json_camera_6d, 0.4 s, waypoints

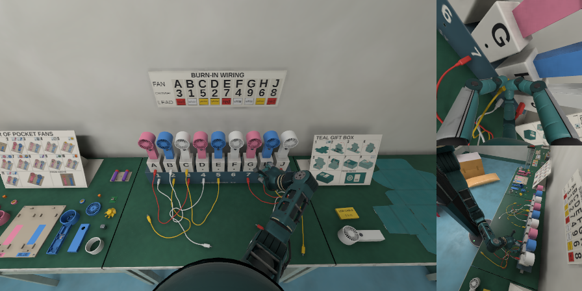R 226 114 834, -4 -21 98, 85 -52 -8, 0, tips 0 -12 150, 0 0 144, -11 6 150. Base. Head 0 46. Camera 816, 0 -70 -72
{"arm": {"position": [0.226, 0.114, 0.834], "rotation": [-0.529, -0.826, -0.196, 0.848, -0.524, -0.078], "gripper": 0.000, "thumb": [0.000, -0.012, 0.150], "index": [0.000, 0.000, 0.144], "middle": [-0.011, 0.006, 0.150]}, "base": [0.000, 0.000, 0.000], "head": [0.001, 0.798]}

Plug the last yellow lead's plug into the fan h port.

{"arm": {"position": [0.228, 0.118, 0.833], "rotation": [-0.528, -0.826, -0.197, 0.848, -0.524, -0.077], "gripper": 0.012, "thumb": [0.000, 0.009, 0.137], "index": [-0.014, -0.007, 0.132], "middle": [0.016, -0.009, 0.129]}, "base": [0.000, 0.000, 0.000], "head": [0.005, 0.800]}
